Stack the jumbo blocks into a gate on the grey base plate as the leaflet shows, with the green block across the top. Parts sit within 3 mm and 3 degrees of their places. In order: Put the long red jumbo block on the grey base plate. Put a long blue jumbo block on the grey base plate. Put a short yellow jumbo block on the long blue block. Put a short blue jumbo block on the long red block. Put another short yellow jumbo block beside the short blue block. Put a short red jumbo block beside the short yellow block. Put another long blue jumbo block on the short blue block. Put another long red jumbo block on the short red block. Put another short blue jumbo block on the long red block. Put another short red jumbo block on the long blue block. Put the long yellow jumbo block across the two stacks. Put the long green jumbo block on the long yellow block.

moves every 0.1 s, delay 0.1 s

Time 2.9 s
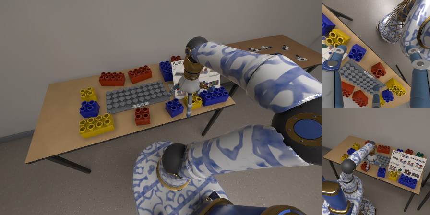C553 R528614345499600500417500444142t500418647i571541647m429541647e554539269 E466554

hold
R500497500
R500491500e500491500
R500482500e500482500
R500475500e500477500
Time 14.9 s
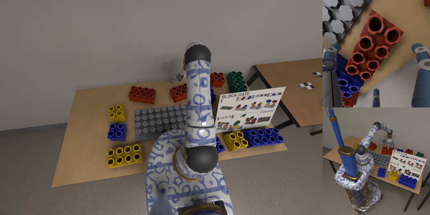C560 R542686411499600501461499592142t500413644i577544642m423544643e532576345 E492560

R500528500t500504502i496498503m504498503
R500528499t500502501i495498503m503498502
R500524499t500502501i495497503m504498503
R500517500t500502501i495497502m504497502
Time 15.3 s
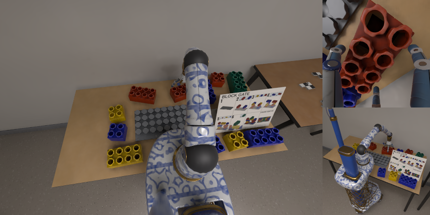C560 R542696410499600500461500592142t500416646i573543645m426542645e533582347 E492560

R500511500t500503501i495497501m504498501
Rt500503500m505497500
R500501500t500504500i496498500m504498500
Rt500504500i496498500m504498500
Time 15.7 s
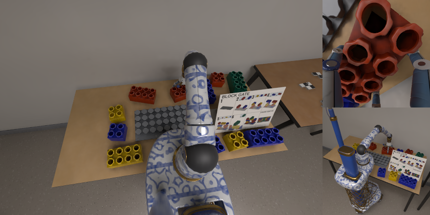C560 R542700411499600501461499592141t500420646i567539647m433539647e533585348 E492560

Rt500505500i496498500m505497500
Rt500499500i496498500
Ri496497500m501499500
Rm499500500
Ri496497500
R500500500i496497500
Ri496497500
Rt500509502i495496502m507496502
Rt500515503i488492502m515491503
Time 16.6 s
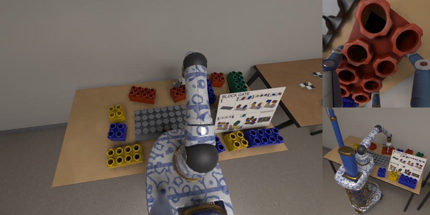C560 R542700411499600501462499592134t500419646i560536646m435537646e533585348 E492560

Rt500519504i481488503m521488503
Ri481487502m517488502
Rt500517503i485486501m512488501
Rt500516503i490486501m508488501
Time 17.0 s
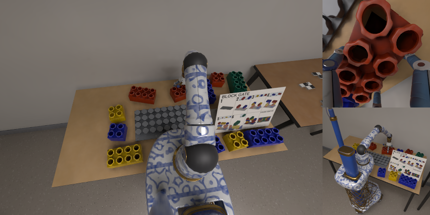C560 R542700411499600501461499592121t500423646i553535648m445536648e533585348 E492560

R500499500i491485501
R500493500
R500483500i492484501m507487502
R500467500
R499454499499499499500t500517504m506486502
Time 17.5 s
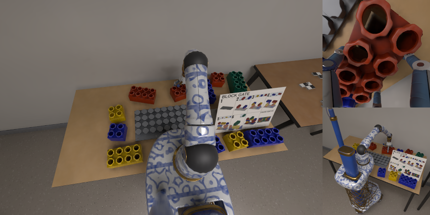C560 R542697411499600501461499592122t500422646i553535648m445536648e533583347 E492560

R495448495499497499500
R489450490499494500500i493484501m505486501
R479465479499489500500
R469482471499484500500
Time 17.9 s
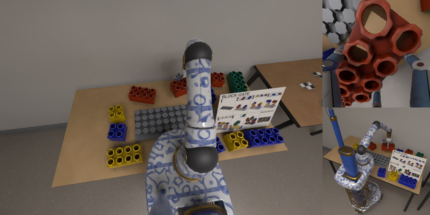C560 R540678409500600501457499590122t500422646i553535648m445535649e531569341 E492560

R464493466499481500500t500518504i494483500m504487500
R463498466499481500500
R464499466499481500500i487489501m513490501
R463499466499481500500
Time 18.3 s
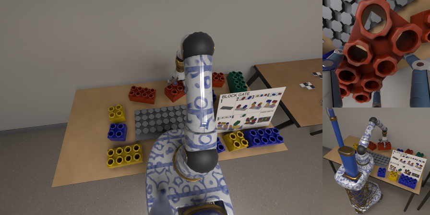C560 R526673396500600501436499577122t500422646i553534648m445535648e526558333 E492560

R463499465499481500500
R464500465499481500500i488487500m510488501
R464500466499481500500
R463499466499481500500
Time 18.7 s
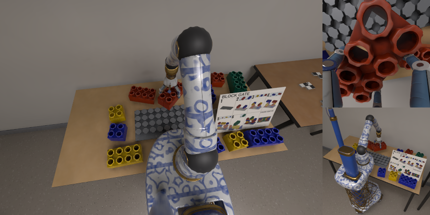C560 R511673381500600501418500557120t500423646i552536648m447536649e520551326 E492560

R463499466499481500500t500516503i490486501
R464499465499481500500
R464499466500481500500
R464500466500482500500
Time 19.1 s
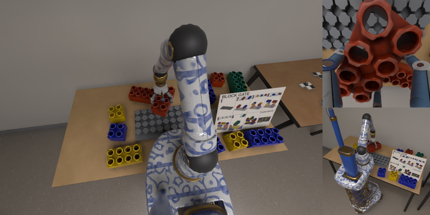C560 R494673365500600500404500529120t500423646i552536648m447536649e513546318 E492560

R463502466499481500500i490485501m509487501
R464506466499481500500
R466516468499482500500
R469526470499484500500
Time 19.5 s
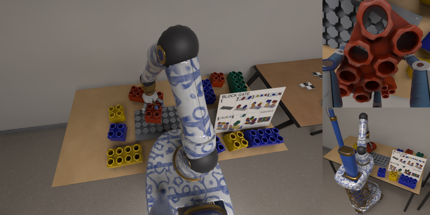C560 R481675352500600501400500505120t500423646i552536648m447536649e508545314 E492560

R477531478500488500500
R485530486500492501500i491484501m508486501
R493523493
R497515497
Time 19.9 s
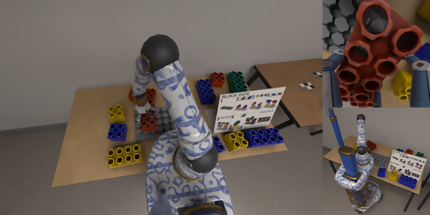C560 R471687343500600500401500486120t500422646i552535648m447535649e498551317 E492560

R499506499500500500500
R500501500
hold
hold
hold
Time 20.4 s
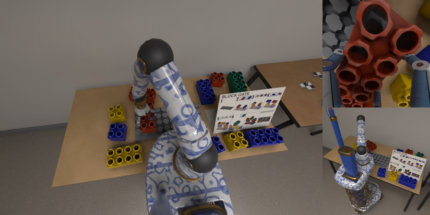C560 R470691342500600500401500486120t500422646i552535648m447535649e496554319 E492560

R501501500500500501500
R501504500500500502500
R501505499500500502500i492484500m507487501
R501505499
R500505500
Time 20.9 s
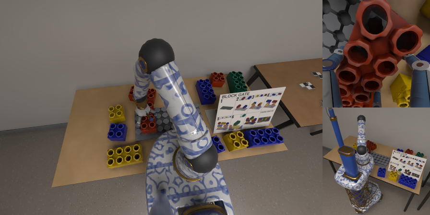C560 R470692342498600500401498485120t500422646i552535648m447535649e496555320 E492560

R500505500
R500505500
R501505500
R501505500
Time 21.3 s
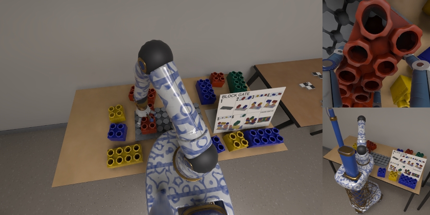C560 R470695342497600500401497486120t500422646i552535648m447534649e496557321 E492560

R500505500
R500505500i493484501m506487501
R500505500
R501503500
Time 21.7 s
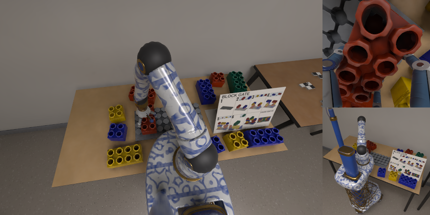C560 R470698342497600500401497486120t500422646i552535648m447534649e494559323 E492560

R501501500
R500499500
R500499500
hold
Ri493484500m505487501
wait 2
R501501500t500510503i495493501m503494501
R501502500t500501500i500499500m500499500
Rt500499500i501500500m499500500
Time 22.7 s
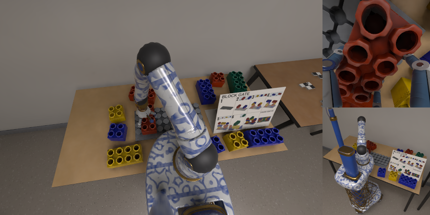C560 R470698342497600500401497486121t500421645i552535648m446535649e494559323 E492560

R500502500500500500500t500498500i502500500m499500500
Rt500498500i502500500m498500500
Rt500498500i503500500m497501500
Rt500497501i513504500m489504500
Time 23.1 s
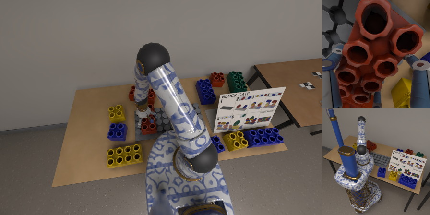C560 R470698342497600500401497486127t500417645i554537648m445537649e494560323 E492560

Rt500493498i522508496m480507496
Rt500490495i525510492m478509492
Rt500490494i516506493
Rt500496497i507503495
